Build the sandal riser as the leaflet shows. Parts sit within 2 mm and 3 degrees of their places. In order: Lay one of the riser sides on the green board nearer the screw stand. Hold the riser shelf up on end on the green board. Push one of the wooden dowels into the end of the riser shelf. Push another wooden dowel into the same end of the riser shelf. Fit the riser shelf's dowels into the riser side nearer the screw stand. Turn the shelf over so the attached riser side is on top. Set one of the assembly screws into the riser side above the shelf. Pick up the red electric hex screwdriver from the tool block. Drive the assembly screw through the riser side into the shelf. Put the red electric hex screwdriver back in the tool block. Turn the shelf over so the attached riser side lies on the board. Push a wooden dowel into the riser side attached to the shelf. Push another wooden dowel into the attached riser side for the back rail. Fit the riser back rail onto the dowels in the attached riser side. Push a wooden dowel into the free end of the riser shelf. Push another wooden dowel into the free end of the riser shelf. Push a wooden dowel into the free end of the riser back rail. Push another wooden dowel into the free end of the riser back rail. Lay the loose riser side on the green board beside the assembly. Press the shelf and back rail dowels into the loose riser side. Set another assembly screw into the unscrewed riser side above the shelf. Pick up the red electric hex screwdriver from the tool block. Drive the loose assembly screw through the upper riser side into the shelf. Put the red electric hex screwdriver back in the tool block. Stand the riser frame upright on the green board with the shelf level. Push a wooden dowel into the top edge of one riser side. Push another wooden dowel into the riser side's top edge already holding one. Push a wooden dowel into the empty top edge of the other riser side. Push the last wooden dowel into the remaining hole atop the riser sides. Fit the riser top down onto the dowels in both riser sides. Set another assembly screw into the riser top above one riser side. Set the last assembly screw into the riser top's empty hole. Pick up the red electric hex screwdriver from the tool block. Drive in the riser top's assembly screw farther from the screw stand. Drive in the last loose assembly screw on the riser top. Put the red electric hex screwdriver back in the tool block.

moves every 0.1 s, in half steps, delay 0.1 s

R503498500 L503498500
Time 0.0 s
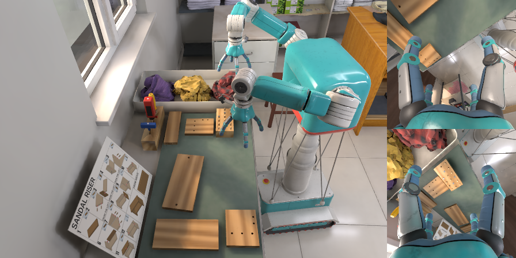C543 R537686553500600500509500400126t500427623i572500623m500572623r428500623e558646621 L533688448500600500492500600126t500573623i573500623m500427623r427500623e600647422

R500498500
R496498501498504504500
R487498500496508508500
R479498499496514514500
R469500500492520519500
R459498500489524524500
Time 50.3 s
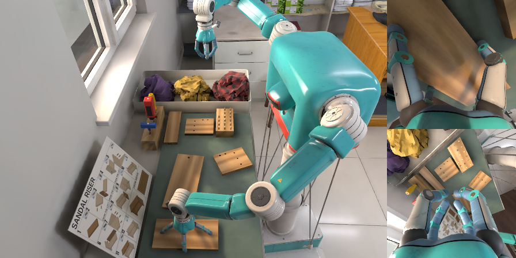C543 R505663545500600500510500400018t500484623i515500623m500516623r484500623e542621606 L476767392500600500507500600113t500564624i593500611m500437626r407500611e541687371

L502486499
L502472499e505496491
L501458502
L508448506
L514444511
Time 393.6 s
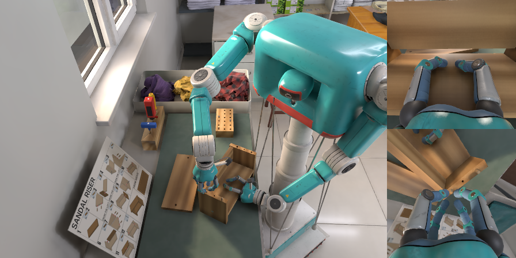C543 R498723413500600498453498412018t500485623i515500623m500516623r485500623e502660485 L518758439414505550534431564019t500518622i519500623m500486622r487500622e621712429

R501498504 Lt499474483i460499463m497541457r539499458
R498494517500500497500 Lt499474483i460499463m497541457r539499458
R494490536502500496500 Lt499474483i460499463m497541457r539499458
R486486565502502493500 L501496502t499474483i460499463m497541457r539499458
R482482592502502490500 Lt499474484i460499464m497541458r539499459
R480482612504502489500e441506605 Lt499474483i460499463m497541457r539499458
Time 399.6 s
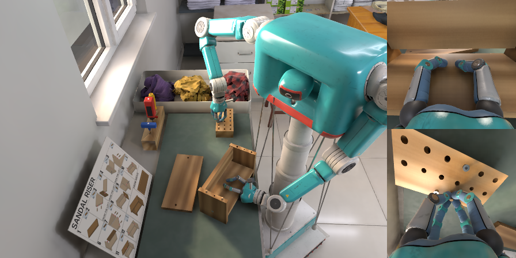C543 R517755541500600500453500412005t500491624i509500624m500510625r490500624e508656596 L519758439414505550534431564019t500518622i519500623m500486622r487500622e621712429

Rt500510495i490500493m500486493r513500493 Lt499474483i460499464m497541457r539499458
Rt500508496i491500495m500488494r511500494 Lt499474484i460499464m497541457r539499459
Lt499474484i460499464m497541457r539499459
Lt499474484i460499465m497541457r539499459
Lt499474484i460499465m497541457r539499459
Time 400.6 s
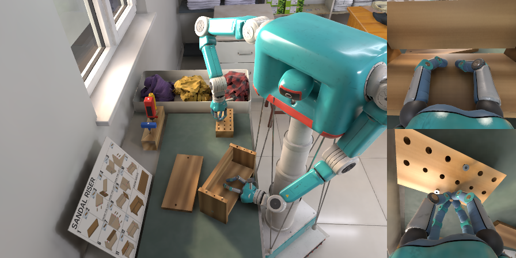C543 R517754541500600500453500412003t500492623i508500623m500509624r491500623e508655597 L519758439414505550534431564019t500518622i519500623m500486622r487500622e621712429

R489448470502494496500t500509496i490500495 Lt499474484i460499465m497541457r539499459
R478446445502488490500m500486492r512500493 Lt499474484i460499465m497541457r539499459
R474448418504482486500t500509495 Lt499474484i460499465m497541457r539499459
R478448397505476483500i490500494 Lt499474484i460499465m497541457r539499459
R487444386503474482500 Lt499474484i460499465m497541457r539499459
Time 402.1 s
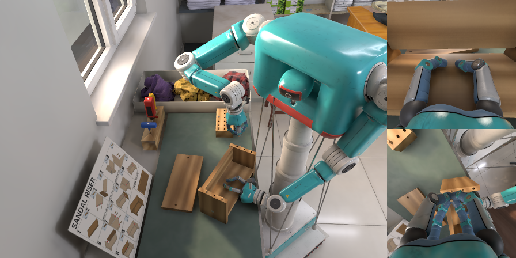C543 R535714471512599505516503401003t500493623i508500622m500509624r491500623e485667530 L518758439414505550534431564019t500518622i519500623m500486622r487500622e621712429

R562528449490480519500 Lt499474484i460498465m497541457r539499459
R537534470492486512500 Lt499474484i460498465m497541457r539499459
R518528488 Lt499474484i460498465m497541457r539499459
R506516498498498501500 Lt499474484i460498465m497541457r539499459
R501506502 Lt499474484i460498465m497541457r539499459
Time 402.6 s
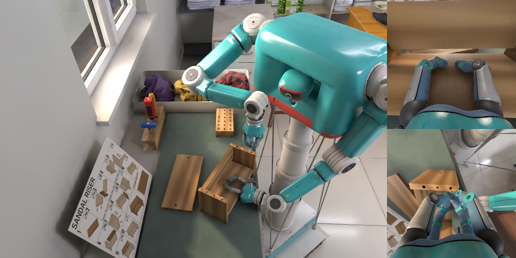C543 R547721461500600500529500404003t500493623i508500622m500509624r491500623e493672509 L518758439414505550534431564019t500518622i519500623m500486622r487500622e621712429

Rr513500492 Lt499474484i460498465m497541457r539499459
Lt499474484i460498465m497541457r539499459
Lt499474484i460498465m497541457r539499459
Rt500509495i489500494m499485491r513500493 Lt499474484i460498465m497541457r539499459
Rt500510495m499485491 Lt499474484i460498465m497541457r539499459
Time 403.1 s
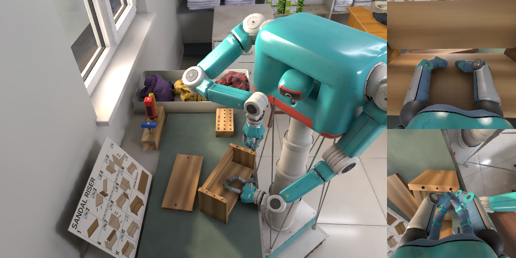C543 R547722461500600499529500404003t500493623i508500623m500509624r492500623e493672509 L518758439414505550534431564019t500518622i519500623m500486622r487500622e621712429

R501500502m499484491r513500492 Lt499474484i460498465m497541457r539499459
R501504502m499484491r514500492 Lt499474484i460498465m497541457r539499459
R500510500 Lt499474484i460498465m497541457r539499459
R500512500 Lt499474484i460498465m497541457r539499459
R501514502 Lt499474484i460498465m497541457r539499459
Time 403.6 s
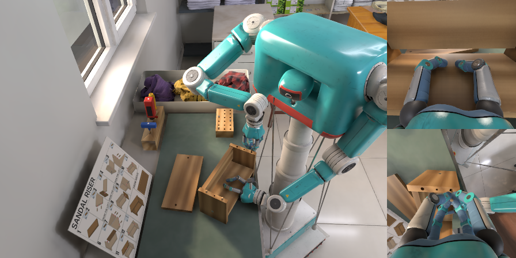C543 R546724461500600500529500404003t500493624i508500623m500509624r492500623e493673510 L518758439414505550534431564019t500518622i519500623m500486622r487500622e621712429

R501514502 Lt499474484i460498465m496541457r539499459
R501510502502500499500 Lt499474483i460498465m496541457r539499459
R501504502 Lt499474483i460498465m496541457r539499459
Lt499474484i460498465m496541457r539499459
R501502502 Lt499474484i460498465m496541457r539499459
Lt499474484i460498465m496541457r539499459
Lt499474483i460498465m496541457r539499459
Rt500508496i491500496m499488494r510500495 Lt499474483i460498465m496541457r539499459
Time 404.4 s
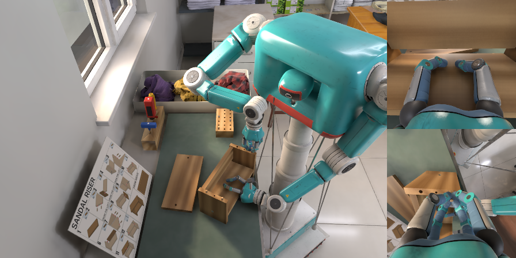C543 R546727461501600500529500404003t500492624i508500623m500509624r492500623e494674511 L519758439414505550534431564019t500518622i519500623m500486622r487500622e621712429

Rt500503498i497500498m500496498r504500498 Lt499474484i460498465m496541457r539499459
R501500502t500499500i501500500m500501500r499500500 Lt499474484i460498465m496541457r539499459
R501494502t500498500i502500500m500502500r498500500 Lt499474484i460498465m496541457r539499459
R500488500t500497500i503500500m500503500r497500500 Lt499474483i460498465m496541457r539499459
R500482500t500496500i504500500m500504500r496500500 Lt499474483i460498465m496541457r539499459
R501478502r497500500 Lt499474483i460498465m496541457r539499459
R503480500i501500500m500502500r499500500 Lt499474484i460498465m496541457r539499459
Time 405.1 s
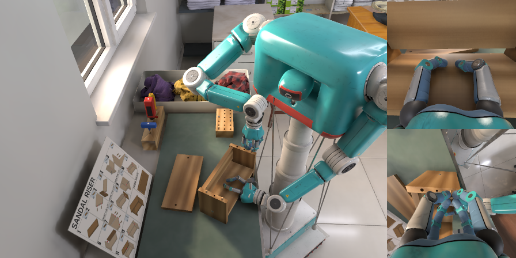C543 R546724461501600500529500404011t500488624i512500623m500512624r488500623e493674510 L518758439414505550534431564019t500518622i519500623m500486622r487500622e621712429

R503486500t500499499i501500500m500501499 Lt499474484i460498465m496541457r539499459
R501492502m500500499 Lt499474484i460498465m496541457r539499459
Lt499474483i460498465m496541457r539499459
Lt499474483i460498465m496541457r539499459
Lt499474483i460498465m496541457r539499459
Rt500504500i497500500m500496500r504500500 Lt499474484i460498465m496541457r539499459
Ri496500500m500495500r505500500 Lt499474484i460498465m496541457r539499459
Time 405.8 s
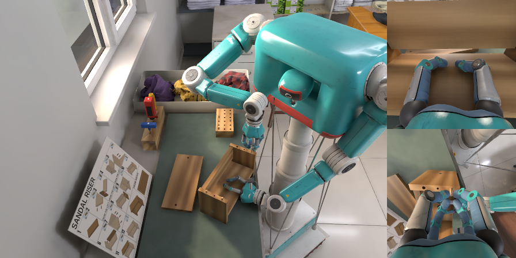C543 R546722461501600500529500404013t500487623i513500623m500513623r487500623e493672510 L518758439414505550534431564019t500518622i519500623m500486622r487500622e621712429

Rt500505500i496500500m500495500r505500500 Lt499474484i460498465m496541457r539499459
Rt500505500i495500500m500494500r506500500 Lt499474483i460498465m496541456r539499459
Rt500505500i495500500m500494500r506500500 Lt499474483i460498465m496541456r539499459
Rt500505500i495500500m500494499 Lt499474483i460498465m496541456r539499459
Rt500505500i494500500 Lt499474483i460498465m496541456r539499459
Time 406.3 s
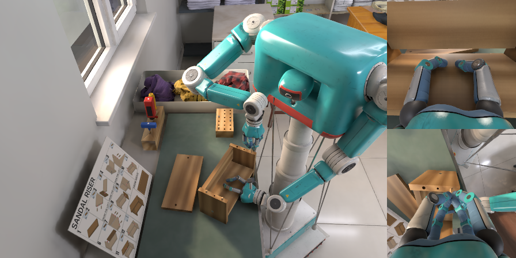C543 R546722461501600500529500404003t500492624i509500624m500508624r492500625e493672510 L518758439414505550534431564019t500518622i519500623m500486622r487500622e621712429

R503500500t500505498i493500497m500492496r509500496 Lt499474483i460498465m496541456r539499459
R503502500t500507496i492500495m500490495r510500494 Lt499474483i460498465m496541456r539499459
R501512502t500506496i492500496m500491496r509500495 Lt499474483i460498465m496541456r539499459
R500524503t500507497i492500496m500490496r510500495 Lt499474483i460498465m496541456r539499459
R501536504r511500496 Lt499474483i460498465m496541456r539499459
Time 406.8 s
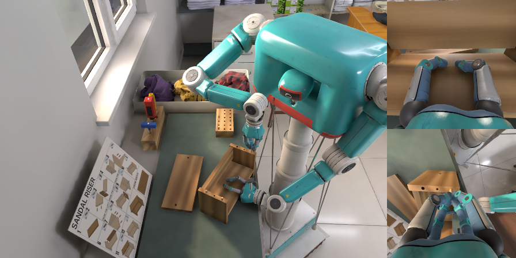C543 R546724461501600500529500404000t500494624i507500624m500507624r493500625e493673510 L518758439414505550534431564019t500518622i519500623m500486622r487500622e621712429

R501546507t500509496i488500494m500488494r515500496 Lt499474483i460498465m496541456r539499459
R500548510t500509495i489500494 Lt499474483i460498465m496541456r539499459
R500544510m500487493r516500494 Lt499474483i460498465m496541456r539499459
R500532510 Lt499474483i460498465m496541456r539499459
R500498500500500500500t500510495i488500494m500485492r518500491 Lt499474483i460498465m496541456r539499459e486494530
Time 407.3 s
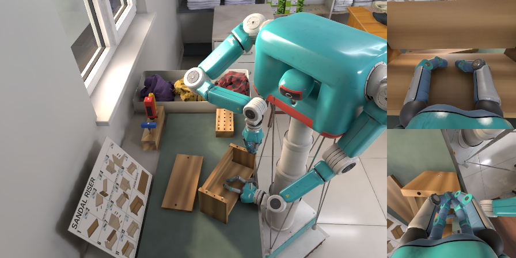C543 R546729461500600499530499404001t500493625i507500624m500507625r493500628e494675512 L519758439414505550533431564019t500518622i519500623m500486622r487500622e621712429

Rt500511494i487500493m500484491r520500490 Lt499474483i460498465m496541456r539499459
Rt500512493i485500491m500483490r521500488 Lt500471478i458500462m500540460r538500462
Rt500512493i483500490m500481489r522500488 L497494505e491496515
R498504501i485500491m500483490 Le491494515
R500510503t500506497i490500495m500489494r514500493 L502496499500500500500
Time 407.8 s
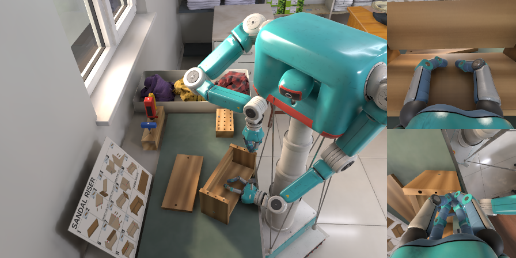C543 R546727460500600498530498404000t500496623i506500623m500504624r495500627e494675511 L519758438414504551534431564019t500518622i519500623m500486622r487500622e620712431

Rm500490494
Ri491500495r514500493
Rt500506496r514500493
hold
R501508504m500490494r514500493
Ri491500495m500491494r513500493
Rt500505496
hold
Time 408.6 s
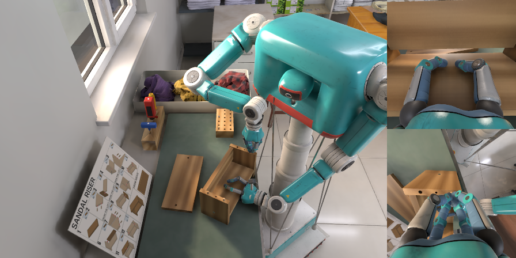C543 R546727460500600498530498405000t500495623i507500623m500505624r494500627e494675511 L519758438414505551534431564019t500518621i519500623m500486622r487500622e620712431

Rm500492494
R501504504r512500493 L502494499
R500500503503500500500i492500495
R503494503t500505497 L502494499
R503490503t500504497m500492495r510500495
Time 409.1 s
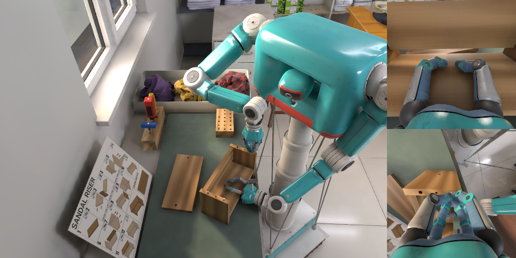C543 R546727460500600498530498404000t500495622i508500623m500506623r496500626e493675511 L519758438414505551534431564019t500518621i519500623m500486622r487500622e620712431

R503486500i492500496m500493495r509500495 Le488494517
R501490502t500504496m500493494r508500494
Ri491500495m500491493r509500491
R500492500t500501498i496500498m500496497r504500495
Rm500497498r503500496
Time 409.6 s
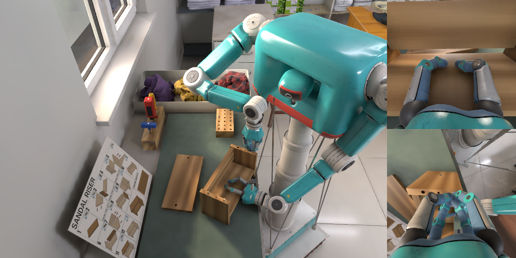C543 R546726461500600499530499404000t500494621i508500623m500506622r494500625e493674511 L520758438414505550534431564019t500518621i519500623m500486622r487500622e620712431

R501498502t500498499i500500499m500501499r500500498 L501494502500500500500
Rt500492500i506500500m500508500r493500499
Rt500488501i511500501m500513501r488500500
Rm500513501r488500500
Ri507500501m500508501r492500501
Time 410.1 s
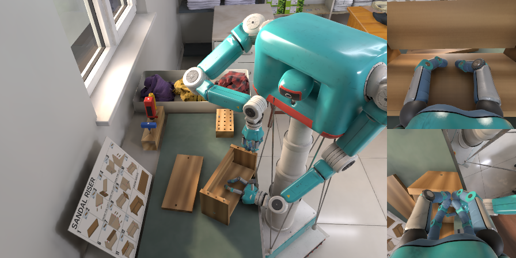C543 R546726461500600499530499404012t500487621i512500622m500512621r489500623e493674511 L520758437414505550533431564019t500518621i519500623m500486622r487500622e621712432

Rt500499501i502500501m500503501
R494492505502500499500t500501501m500499501r500500501
R481484515502500496500i499500500r501500500
R460474533505500491500m500498500r502500499
R438466551509502485500t500501500i499500499m500498500
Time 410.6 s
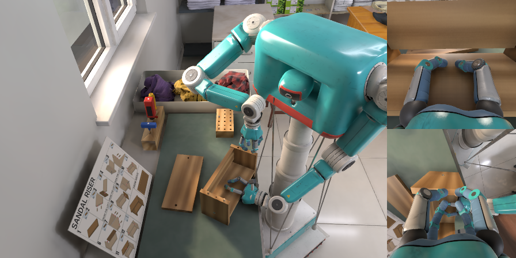C543 R544725462502600500530500404024t500482622i518500624m500519623r481500624e492673513 L520758437414505550533431564019t500518621i519500623m500486622r487500622e621712432

R422470569509502482500
R415482580509502482500t500501500i499500500r501500500
R420504589507502486500m500499500
R429526594505500491500m500499500r501500500
R445544600502500499500t500501501i499500500m500498500r501500500
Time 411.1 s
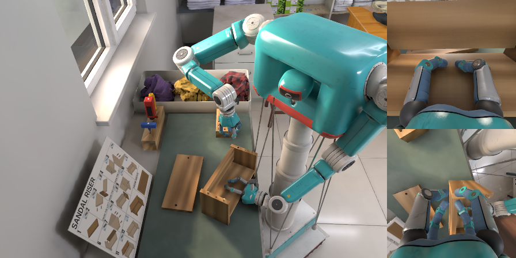C543 R525720480516599507528502404021t500483622i517500623m500517623r483500623e483663540 L520758438414505550533431564019t500518621i519500623m500486622r487500622e621712432

R460556603499500506500
R477562604496498511500
R488564605493498514500
R498560605493498516500
R505554601493498516500
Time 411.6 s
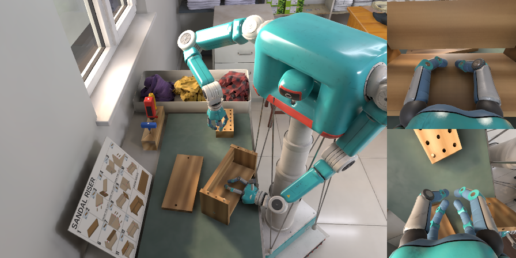C543 R515736507511599505529502404018t500484623i516500623m500515623r484500623e489659570 L520758438414505550533431564019t500518621i519500623m500486622r487500622e621712432

R509542583493498514500
R508526558495500509500
R505512532498500507500
hold
hold
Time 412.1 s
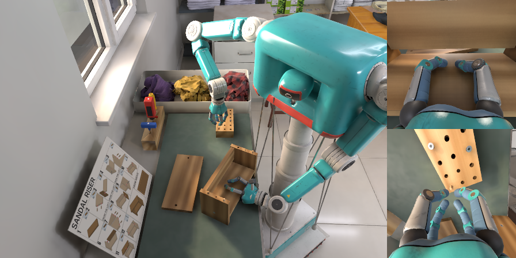C543 R516746526500600500530500405018t500484623i516500623m500515623r484500623e497656586 L520758438414505550533431564019t500518621i519500623m500486622r487500622e621712432

R500500497
R500506497
R502514496
R502524496498502501500
R502530496
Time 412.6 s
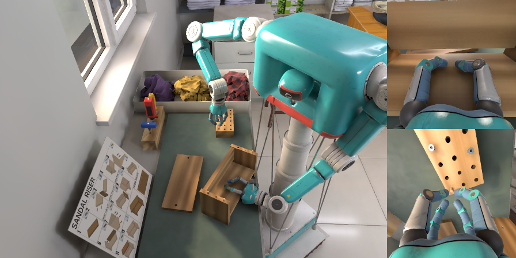C543 R516748526500600501530501405018t500484623i516500623m500515623r484500623e498657586 L520758438414505550533431564019t500518621i519500623m500486622r487500622e621712432

R502530496
R502524496
R500516497 Lt500472480i458499462m500540459r539499461
R500510497
hold
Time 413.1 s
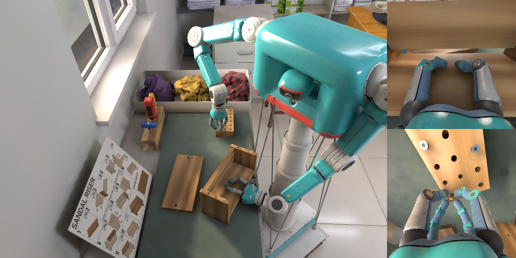C543 R515755526500600500529500404018t500484623i516500623m500515623r484500623e499662584 L520758438414505550533431564019t500518621i519500623m500486622r487500622e621712432

hold
hold
Rt500506500i495500500m500496500r506500500
R502498496499500498500
Rt500506500i494500500m500495501r501500500
Rt500506499i494500499m500495500
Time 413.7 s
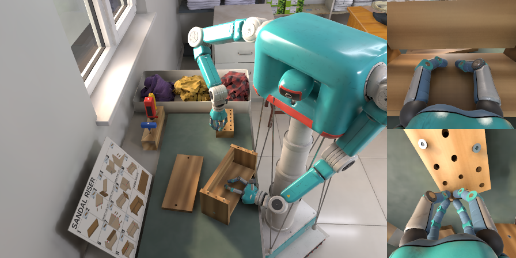C543 R515756526500600500530500404010t500489624i513500624m500513623r488500624e499662584 L520758438414505550534431564019t500518621i519500623m500486622r487500622e621712432

R502498499t500506500i494500500m500495500
Rt500504500i494500500m500494500
Rt500502498i496500498m500495497r505500498
Rt500506495i491500494m500490494r510500495
Rt500509493i487500491m500485490r515500493
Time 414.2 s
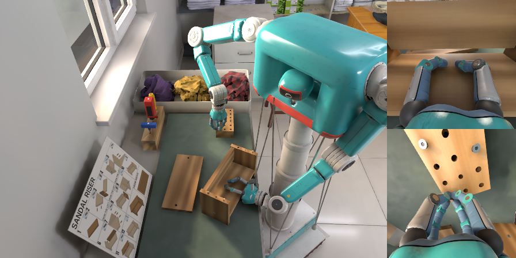C543 R516755526500600500530499404004t500492624i508500624m500510624r487500623e499662584 L520758438414505550534431564019t500518621i519500623m500486622r487500622e621712432

Rt500507496i494500496m500490494r508500496
Rt500506497r508500496
hold
Rr509500496
hold
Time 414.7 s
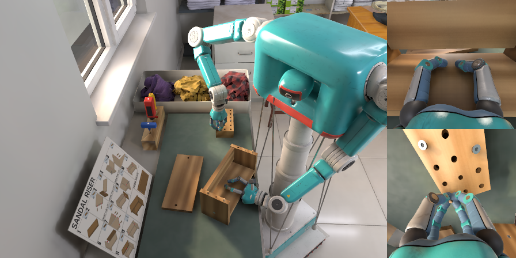C543 R516756526500600500530500404003t500493623i506500622m500509623r489500622e499662584 L520758438414505550533431564019t500518621i519500623m500486622r487500622e621712432

Rm500489494
R500492497t500507496i494500496r509500495
R502484496m499489494r510500495
R499470493
R497456487500502500500
R492442471503506497500
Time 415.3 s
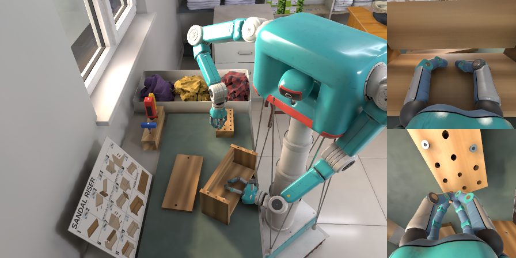C543 R515752525500600500529500404002t500493623i506500622m500509623r489500622e498661585 L520758438414505550533431564019t500518621i519500623m500486622r487500622e621712432

R484434446506512492500
R482430421508516488500 Li458499462r539499461
R487426402511520486500 Li458499462r539499461
R498422393513524487500e451508398 Li458499462r539499461
R514422391512524490500e457512391 Li458499462m499540458r539499461
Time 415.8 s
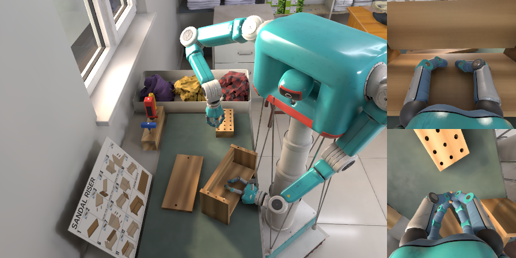C543 R512734508510599506517505402002t500493623i506500622m500509623r489500622e490658574 L520758438414505550533431564019t500518621i519500623m500486622r487500622e621712432

R532424394508522494500e469516389 Li458499462m499540458r539499461
R547430397503520500500i495500497m499488493 Li458499462m499540458r539499461
R560444399498520510500 Li458499462m499540458r539499461
R570464402493518516500 Li458499462m499540458r539499461
R568490416488514517500i495500498m499489494 Li458499462m499540458r539499461
